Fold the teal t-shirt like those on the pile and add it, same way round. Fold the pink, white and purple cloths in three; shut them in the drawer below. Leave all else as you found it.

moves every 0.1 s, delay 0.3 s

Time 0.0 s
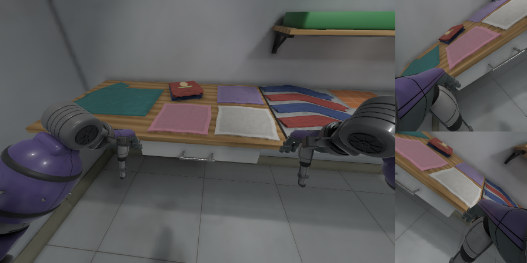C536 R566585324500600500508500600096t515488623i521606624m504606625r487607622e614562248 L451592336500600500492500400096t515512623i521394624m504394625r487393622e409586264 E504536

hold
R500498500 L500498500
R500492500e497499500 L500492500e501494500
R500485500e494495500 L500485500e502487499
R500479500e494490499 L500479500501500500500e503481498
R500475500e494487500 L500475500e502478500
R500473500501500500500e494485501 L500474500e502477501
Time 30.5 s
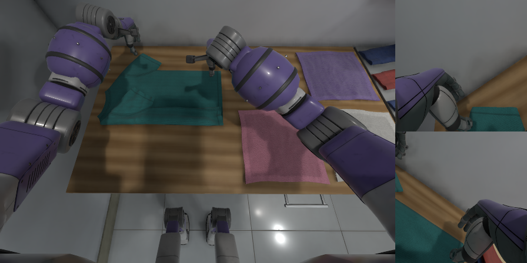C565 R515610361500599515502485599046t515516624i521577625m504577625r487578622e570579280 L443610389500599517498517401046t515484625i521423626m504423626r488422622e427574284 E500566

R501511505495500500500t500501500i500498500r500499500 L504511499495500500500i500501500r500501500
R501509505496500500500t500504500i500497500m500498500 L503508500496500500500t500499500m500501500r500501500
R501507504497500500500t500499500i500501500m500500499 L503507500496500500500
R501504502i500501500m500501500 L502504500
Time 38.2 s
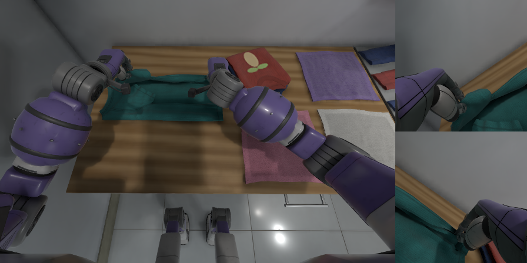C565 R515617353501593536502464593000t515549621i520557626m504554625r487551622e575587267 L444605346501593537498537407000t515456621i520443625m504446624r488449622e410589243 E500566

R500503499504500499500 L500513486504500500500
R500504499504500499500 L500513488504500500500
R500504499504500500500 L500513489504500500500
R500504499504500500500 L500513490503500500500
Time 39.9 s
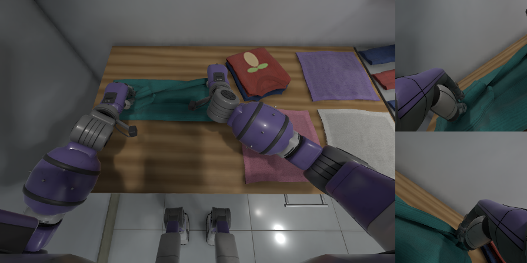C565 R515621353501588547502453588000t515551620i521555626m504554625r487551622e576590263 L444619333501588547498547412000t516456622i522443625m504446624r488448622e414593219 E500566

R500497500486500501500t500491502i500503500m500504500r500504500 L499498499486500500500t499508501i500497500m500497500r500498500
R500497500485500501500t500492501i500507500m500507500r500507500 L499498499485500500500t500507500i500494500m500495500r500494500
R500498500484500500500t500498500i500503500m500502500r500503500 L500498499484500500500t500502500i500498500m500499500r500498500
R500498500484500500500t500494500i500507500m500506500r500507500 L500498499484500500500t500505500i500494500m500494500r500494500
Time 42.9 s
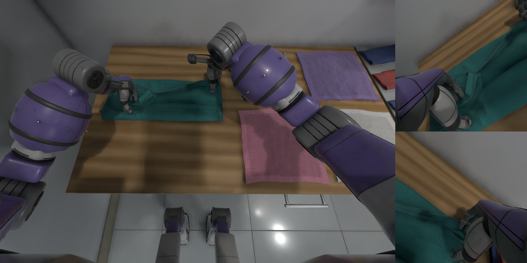C565 R515619347500598480502520598041t515519624i521575625m504575625r487576622e568579280 L445618327500598480498480402042t514481624i521425625m504425625r488424622e408586250 E500566

R500500484 L501500485
R500501484 L500500485
R500501485 L500500485
R500500485 L501501486
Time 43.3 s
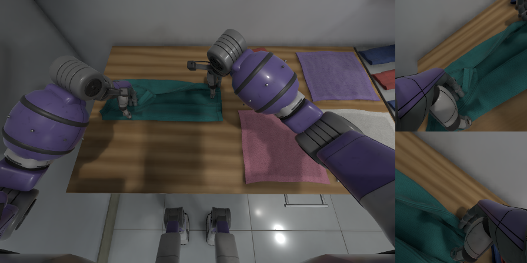C565 R515620341500598480502520598041t515519624i521575625m504575625r487576622e570581277 L445619321500598479498479402042t514481624i521425625m504425625r488424622e406586246 E500566

R500500487 L501500488
R500500489e506500496 L501500489
R500499491 L500498490
R500497492 L500496492
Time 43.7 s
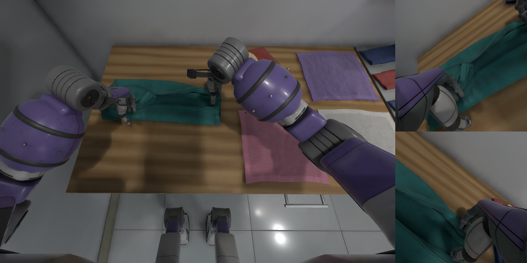C565 R515620335500598480502520598042t515519624i521575625m504575625r487576622e573583274 L446619315500598479498479402042t514481624i521425625m504425625r488424622e404586241 E500566

R500492493 L500492493
R500488494 L500489494
R500485495 L500486495
R500485496 L500485496
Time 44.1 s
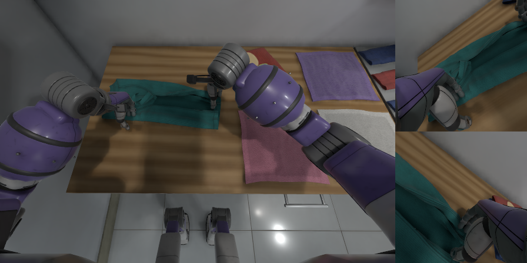C565 R515619331500598480502520598042t515519624i521575625m504575625r487576622e574584273 L446618311500598479498479402042t514481624i521425625m504425625r488424622e403585238 E500566

R500484496 L500484496
R500485496 L500484496
R499486497 L500486497
R499488498 L500488497
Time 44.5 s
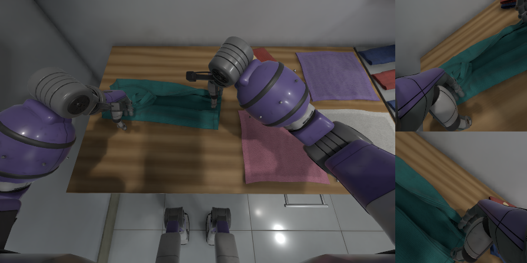C565 R515614329500598480502520598042t515519624i521575625m504575625r487576622e575583273 L446613309500598479498479402042t514481624i521425625m504425625r488424622e402584238 E500566

R500493499 L500493498
hold
L500500500
hold
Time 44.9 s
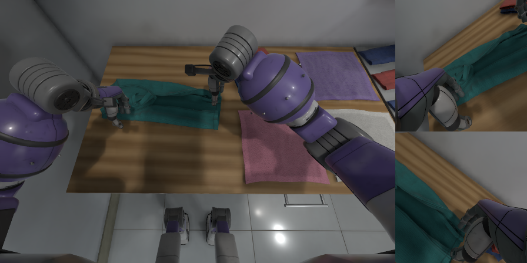C565 R515608327500598480502520598042t515519624i521575625m504575625r487576622e574582275 L446607307500598479498479402042t514481624i521425625m504425625r488424622e401583240 E500566

L500500501
R499501503 L501501506500501500500
R498502506i500499500 L502502511
R498504508501501500500 L502503516500501500500
R498504509t500501500i500501500r500499500 L502503519500501500500
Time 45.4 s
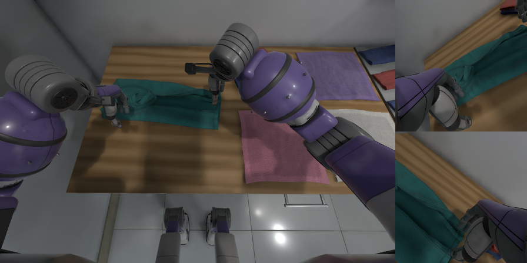C565 R515607327500598479502521598042t515519624i521575625m504575625r487576622e574582275 L446606308500598479498479402042t514481624i521425625m504425625r488424622e400582240 E500566

R497505510501502500500i500499500m500499500 L502503522500502500500
R497505511501502500500i500501500m500501500 L503503524
R497505511t500505500i500497500m500499500 L503503524501502500500
R497505512502501500500t500501500i500499500 L503503525501502500500
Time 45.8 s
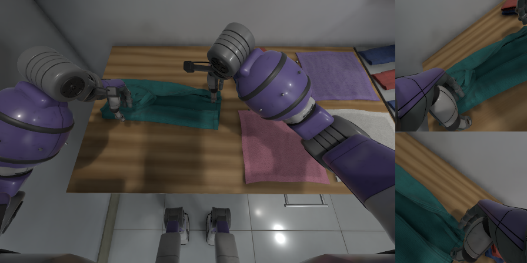C565 R514609331500598480503520598041t515519624i521575625m504575625r487575622e573581276 L446607314499598479496479402042t514481624i521425625m504425625r488424622e403583245 E500566

R497505512502502500500t500504500i500498500 L503504525500502500500
R497506512t500499500m500499500r500499500 L503504526500502500500
R497505512501502500500 L503504525501502500500
R497505511m500499500 L503504523501502500500
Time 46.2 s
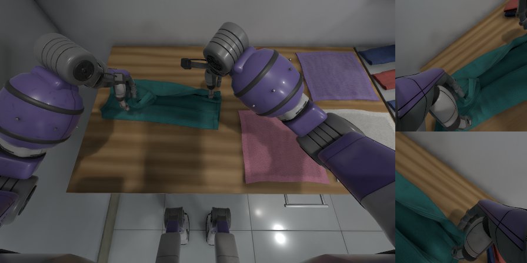C565 R513611336499598482505518598037t515522624i521573625m504574625r487575622e571581277 L448609325499598479493479402042t514481624i521425625m504425625r488424622e406583252 E500566

R497504510501501500500 L503503522
R497504510501501500500m500501500r500499500 L502503520500501500500
R498504509501501500500m500499500 L502502518500501500500
R499504507501501500500 L502502514
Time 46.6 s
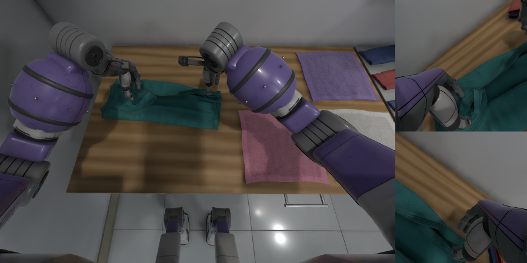C565 R512613340499599483508517598037t515521624i521573625m504573625r487574622e568581279 L449610335498598479490479403042t514481624i521425625m504425625r488424622e410583260 E500566

L501501508501501500500
hold
L500500500
hold
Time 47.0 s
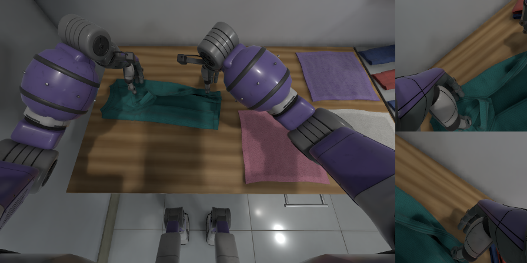C565 R511615344499599484509516598036t515521624i521573625m504572625r487573622e566580280 L450611342498598479489479403042t514481624i521425625m504425625r488424622e414582265 E500566

hold
R500503500 L500503500
R501505500 L500506500
R502508500e504501499 L499509500
R502509500e505501498 L499510500
